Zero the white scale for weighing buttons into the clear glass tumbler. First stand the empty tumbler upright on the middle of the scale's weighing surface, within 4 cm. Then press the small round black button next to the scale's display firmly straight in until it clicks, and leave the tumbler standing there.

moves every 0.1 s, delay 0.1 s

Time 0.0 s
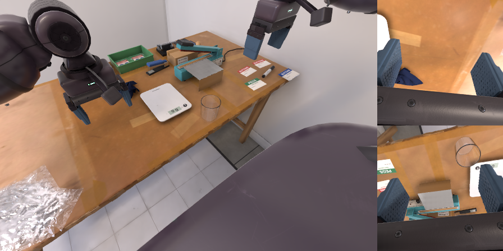C551 R550548359500600499419500442094e627514322 L447567323500600500419500441094e383529265

hold
R497505500500499500500
R493514500500498500500
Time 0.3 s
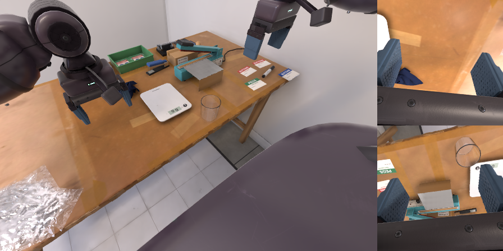C551 R550548359500600499419500442094e627514322 L447567323500600500419500441094e383529265

R487526500500496500500
R482537500500494500500
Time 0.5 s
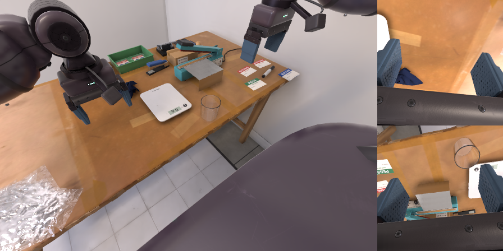C551 R548552359500600499420500441094e626513322 L447567323500600500419500441094e383529265

R478544499500492500500
R476547499501491500500
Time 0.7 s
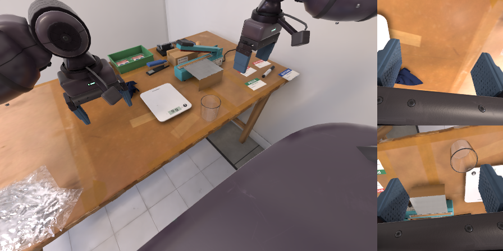C551 R544560359500600499422500437094e624510324 L447567323500600500419500441094e383529265

R476549499501491500500
R475549499500491500500
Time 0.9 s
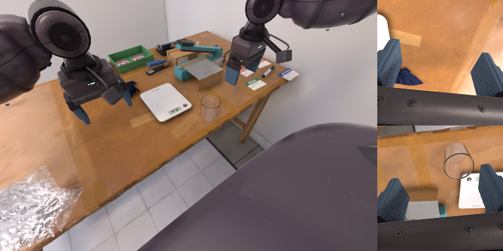C551 R539570359501600500427500432094e619503327 L447567323500600500419500441094e383529265

R477546500500492501500e442460525
R479541500500493501500e445477524
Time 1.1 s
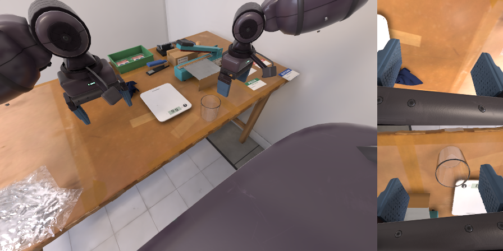C551 R534580359501600500431500428094e608493333 L447567323500600500419500441094e383529265

R484534499500495501500
R487524499501496501500
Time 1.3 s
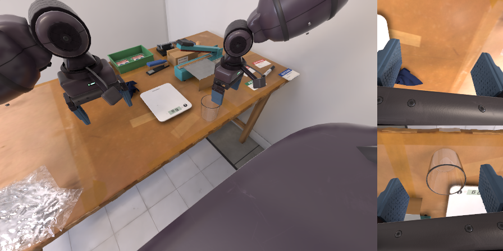C551 R531588359501600499434500425094e597487337 L447567322500600500419500441094e383530265

R492513499501497501500
R496505500
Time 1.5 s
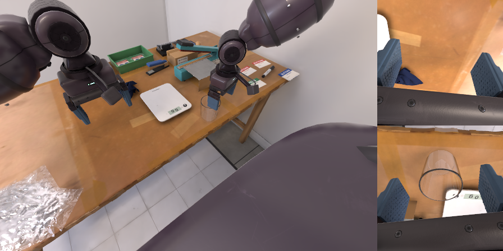C551 R528592358500600500436500423094e589486341 L447567323500600500419500441094e383529265

hold
hold
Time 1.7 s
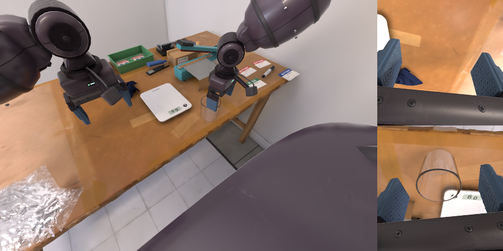C551 R528593358500600500437500423094e588486341 L447567323500600500419500441094e383529265

R500500500
hold
R501500501
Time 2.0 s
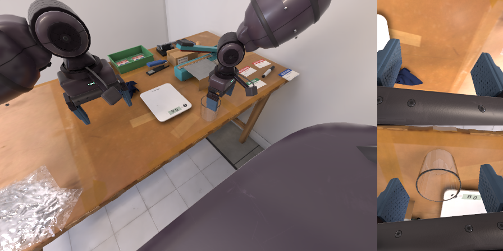C551 R528593358500600500437500423094e588486341 L447567323500600500419500441094e383529265

R503498502500501499500
R505497504501501499500
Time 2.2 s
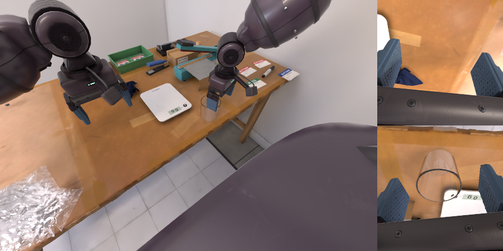C551 R528593359500600500437500423094e588486341 L447567323500600500419500441094e383529265

R506495506502501500500e505499496
R508494507502502500500e507497495
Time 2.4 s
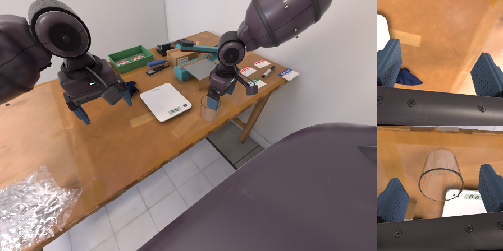C551 R529592359501600501436501423094e589486341 L447567323500600500419500441094e383529265

R509493508502502499500e508498495
R511493508502503499500e511499494
